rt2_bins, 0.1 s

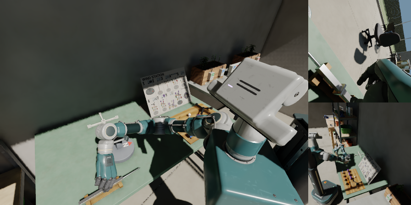R 488 45 60, 32 37 -87, -75 66 0, 15, tips 15 25 125, 15 67 125, 6 44 74, -10 40 66, -22 39 60. Base. Camera 223 295 683, 18 -81 -56, -97 -23 2

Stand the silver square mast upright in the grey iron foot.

0 129 127 125 128 128 127 213 128 128 128 128 128 128 128 128 128 128 128 128 128 128 128 128 128 128
